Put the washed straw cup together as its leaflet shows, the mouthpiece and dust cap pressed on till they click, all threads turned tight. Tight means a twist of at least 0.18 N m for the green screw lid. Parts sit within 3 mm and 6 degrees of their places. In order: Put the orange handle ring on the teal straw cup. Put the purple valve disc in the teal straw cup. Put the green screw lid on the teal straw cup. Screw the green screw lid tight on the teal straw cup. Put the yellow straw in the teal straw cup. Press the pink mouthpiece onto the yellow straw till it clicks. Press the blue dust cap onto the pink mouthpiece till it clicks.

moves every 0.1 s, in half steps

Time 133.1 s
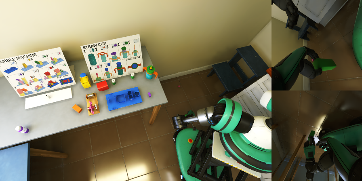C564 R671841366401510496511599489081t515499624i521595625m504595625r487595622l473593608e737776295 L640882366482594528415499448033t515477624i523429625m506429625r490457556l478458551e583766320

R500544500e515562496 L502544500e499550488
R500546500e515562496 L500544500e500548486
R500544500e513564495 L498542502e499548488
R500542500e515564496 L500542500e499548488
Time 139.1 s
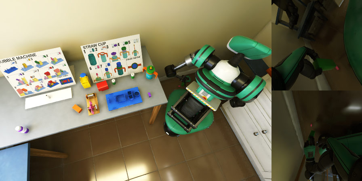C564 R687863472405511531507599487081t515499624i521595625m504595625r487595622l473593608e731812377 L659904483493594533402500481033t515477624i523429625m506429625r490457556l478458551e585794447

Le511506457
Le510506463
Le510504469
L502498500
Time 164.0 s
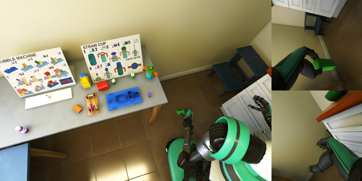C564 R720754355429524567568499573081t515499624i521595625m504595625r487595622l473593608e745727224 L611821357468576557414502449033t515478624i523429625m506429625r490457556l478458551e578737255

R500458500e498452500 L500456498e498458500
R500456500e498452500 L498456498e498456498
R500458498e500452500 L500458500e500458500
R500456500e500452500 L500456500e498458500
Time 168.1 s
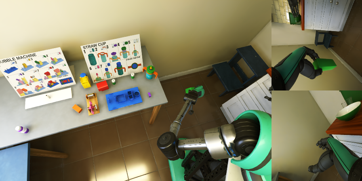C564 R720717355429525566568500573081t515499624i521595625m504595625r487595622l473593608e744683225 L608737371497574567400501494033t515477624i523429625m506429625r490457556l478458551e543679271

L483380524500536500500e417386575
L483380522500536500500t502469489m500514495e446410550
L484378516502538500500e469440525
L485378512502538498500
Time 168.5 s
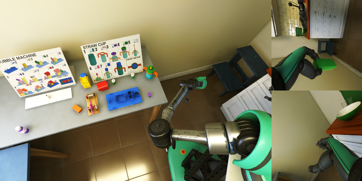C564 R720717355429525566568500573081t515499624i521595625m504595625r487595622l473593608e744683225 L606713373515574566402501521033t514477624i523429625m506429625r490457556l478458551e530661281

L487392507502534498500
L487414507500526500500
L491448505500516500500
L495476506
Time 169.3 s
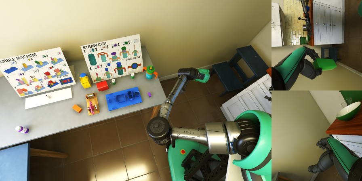C564 R720717355429525566568500573081t515499624i521595625m504595625r487595622l473593608e744683225 L604698374526574563407501538033t515477624i524430625m506429625r490457556l478458551e529658283

hold
L498500500t504470491i498515496m499514496
L498502500
hold
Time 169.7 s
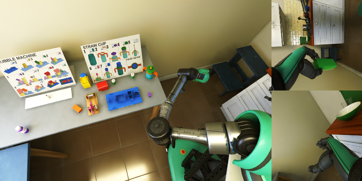C564 R720717355429525566568500573081t515499624i521595625m504595625r487595622l473593608e744683225 L604698374526574563407501537033t516477624i524429625m506429626r490457556l478458551e529658283

Lt503471491m500513495
L500498500
Lt502473491i498514496
Lt502473492m499512496 B500501501
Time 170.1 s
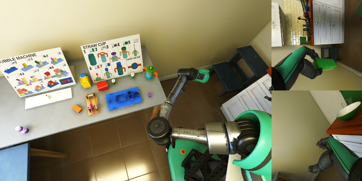C564 R720717355429525566568500573081t515499624i521595625m504595625r487595622l473593608e744683225 L604698374526574563407501537033t516478624i524429625m507429625r490457556l478458551e529658283

B499504503
Lt502471491i498515496m499513496 B496510505
R498498500 B494517508
R494496499500500500500 B491523510
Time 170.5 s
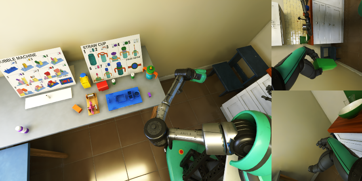C564 R713717356428524565567500574081t515499624i521595625m504595625r487595622l473593608e740682227 L598698374525574563407501536033t516477624i523429625m506429625r490457556l478458551e525658282

B489529513
B487535516
B486539518
B484542520
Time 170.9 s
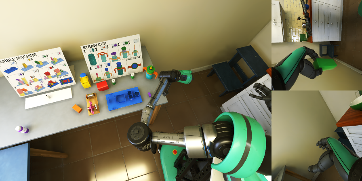C564 R693717360425524562564500577081t515499624i521595625m504595625r487595622l473593608e727682232 L576698372522574564405501532033t516477624i523429625m506429625r490457556l478458551e509658278

B483545521
B483547522
B483547522
B482547522
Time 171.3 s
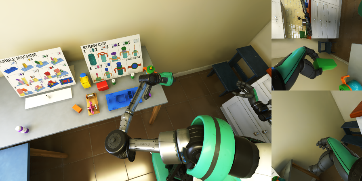C564 R665717364422524557559500581081t515499624i521595625m504595625r487595622l473593608e708682238 L548698369518574565403501526033t516477624i523429625m506429625r490457556l478458551e488658270

B483546521
B484544520
B485540518
B487536516
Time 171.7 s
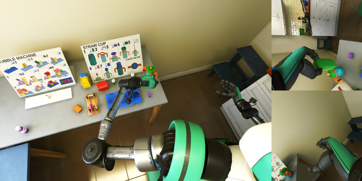C564 R640717366419525553554500584081t515499624i521595625m504595625r487595622l473593608e689682242 L523698364515573566402501520033t516477624i523429625m506429625r490457556l478458551e468658262

B489530514
B491525512
B493518509
B496512505
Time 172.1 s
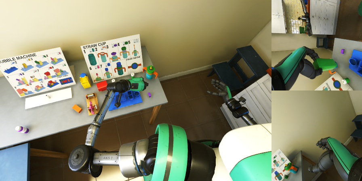C564 R627717366417525550552500586081t515499624i521595625m504595625r487595622l473593608e678683244 L510698361513573567402501517033t516477624i523429625m506429625r490457556l478458551e456658257

B498506502
B500506502
B500512503
B501521505
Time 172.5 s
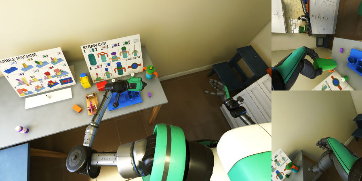C564 R624717367417524550551501586081t515499624i521595625m504595625r487595622l473593608e675682246 L507698361512574567401501517033t516477624i523429625m506429625r490457556l478458551e453658256

Lm500514495 B501530507
B501537510
B500545511
B501550513
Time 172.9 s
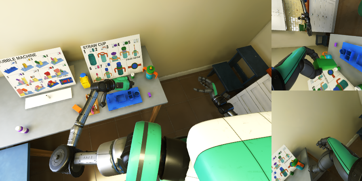C564 R603717372415524547549500587081t515499624i521595625m504595625r487595622l473593608e661682251 L487698363510574567401501514033t516477624i523429625m507429625r490457556l478458551e439658257

B501553514
B501555514
B501556514
B501556514
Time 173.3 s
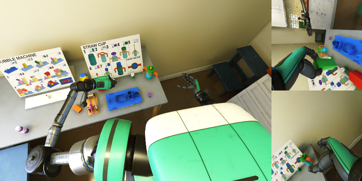C564 R577717378413524544545500589081t515499624i521595625m504595625r487595622l473593608e639682259 L460698364508574567400501510033t516477624i523429625m507429625r490457556l478458551e417658256

B501552513
B501548512
B501542511
B501536509
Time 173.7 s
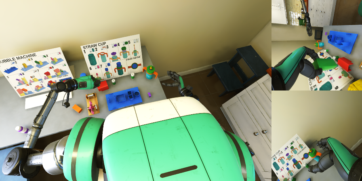C564 R554717382412525541542500591081t515499624i521595625m504595625r487595622l473593608e619682266 L438699365506574568400501507033t516477624i523429625m507429625r490457556l478458551e397658255

B501527507
B501518505
B500509502
hold
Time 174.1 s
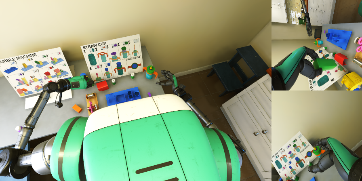C564 R546717384412525540541500591081t515499624i521595625m504595625r487595622l473593608e611683269 L430699365505574568400502506033t516477624i523429625m507429625r490457556l478458551e389658254

hold
R504500498
hold
hold
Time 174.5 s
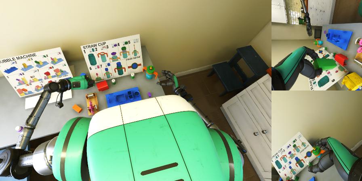C564 R546717383412524540541500591081t515499624i521595625m504595625r487595622l473593608e611682268 L431698365505573568400501506033t516477624i523429625m507429625r490457556l478458551e389658254

hold
hold
hold
L478504479500498500500
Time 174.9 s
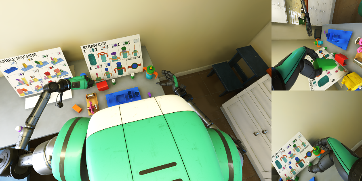C564 R546717383412524540541500591081t515499624i521595625m504595625r487595622l473593608e611682268 L431698365505574568400501506033t516477624i523429625m507429625r490457556l478458551e389658254

L450510458500494500500
L426518437498490500500
L416520426498490500500
L410522422498490500500
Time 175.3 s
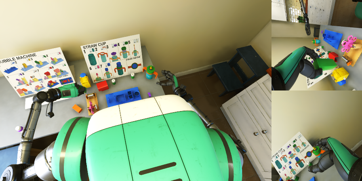C564 R546717383412524540541500591081t515499624i521595625m504595625r487595622l473593608e611682268 L418701354502574568400502501033t516477624i523429625m507429625r490457556l478458551e395663241

L410522422498488500500e548526435
L412522424496488502500e546524445
L410526426496488502500e541518456
L411532430496490500500e539522472
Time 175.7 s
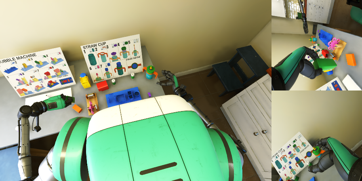C564 R546717383412524540541500591081t515499624i521595625m504595625r487595622l473593608e611683268 L400705339496574567400501493033t516477624i523429625m507429625r490457556l478458551e404667229

L413540432494490499500e530520483
L420546441492490499500
L427550448490492501500
L432554456490492501500
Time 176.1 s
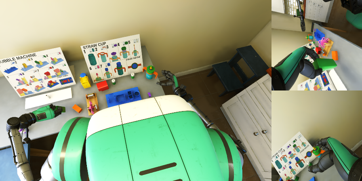C564 R546717383412524540541500591081t515499624i521595625m504595625r487595622l473593608e611682268 L382715325492577563401501486033t516477624i523429625m507429625r490457556l478458551e408670227

L434558460490492501500
L438562465490492499500
L439562467488494499500
L447556470490494499500
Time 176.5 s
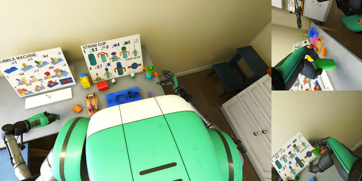C564 R546717383412524540541500591081t515499624i521595625m504595625r487595622l473593608e611682268 L369728318490582557402502481033t516477624i523429625m507429625r490457556l478458551e406670231

L458544477492496501500
L477526485494496501500
hold
hold
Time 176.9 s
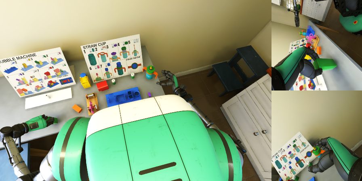C564 R546717383412524540541500591081t515499624i521595625m504595625r487595622l473593608e611682268 L364733316489583554402501479033t516477624i523429625m507429625r490457556l478458551e404671234

hold
hold
hold
L497502508492500499500
L496504516484500496500e475484523
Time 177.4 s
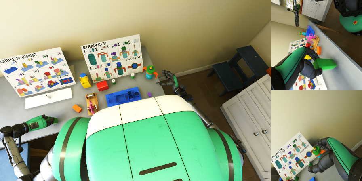C564 R546717383412524540541500591081t515499624i521595625m504595625r487595622l473593608e611682269 L364733316489584553402500479033t516477624i523429625m507429625r490457556l478458551e404670235

L496504522480502496500i499514497m499514494
L496504520482502498500
L496504514486500498500
L499504508490500499500
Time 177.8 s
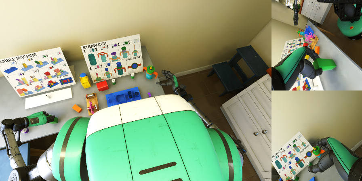C564 R546717384412524540541500591081t515499624i521595625m504595625r487595622l473593608e611682269 L364734320491590542402500480033t516477624i524429625m507429625r490457556l478458551e398667241

L499502506492500499500
L499502508492500499500
L499500508492500499500
L499498508492500497500
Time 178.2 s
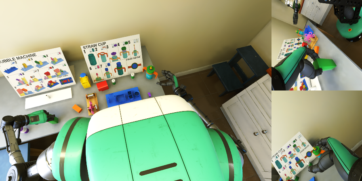C564 R546717383412524540541500591081t515499624i521595625m504595625r487595622l473593608e611682269 L364735321492593537402500480033t516477624i524429625m507429625r490457556l478458551e397667244

L499496508494500497500
L499496508494500499500
L499498506492500499500
L497498508492500499500
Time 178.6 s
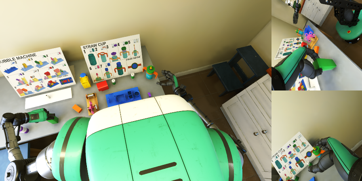C564 R546717383412524540541500591081t515499624i521595625m504595625r487595622l473593608e611682269 L363735322493594532402500480033t516477624i524429625m507429625r490457556l478458551e395666247

L497498508492500499500
L499498506492500499500
L499498508492500499500
L499498508494500499500
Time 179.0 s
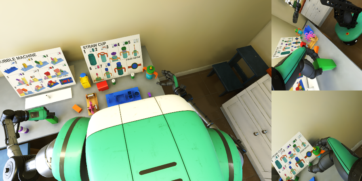C564 R546717383412524540541500591081t515499624i521595625m504595625r487595622l473593608e611682269 L363735323494596527402500480033t516477624i524429625m507429625r490457556l478458551e393664250

L499498508494500499500
L499498506494500499500
L500498504
hold
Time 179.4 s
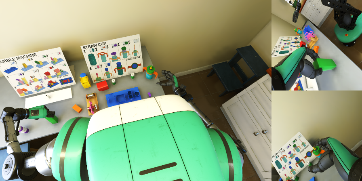C564 R546717383412524540541500591081t515499624i521595625m504595625r487595622l473593608e611682269 L363735324495597523402499480033t516477624i524429625m507429625r490457556l478458551e392664252

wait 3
L502500500
hold
L502500500
hold
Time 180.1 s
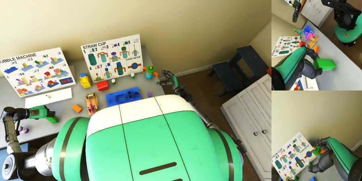C564 R546717383412524540541500591081t515499624i521595625m504595625r487595622l473593608e611682269 L363735325495597523402499480033t516477624i524429625m507429625r490457556l478458551e392664252

hold
hold
L499500506494500497500
L499500510490500497500
L499498512490500499500
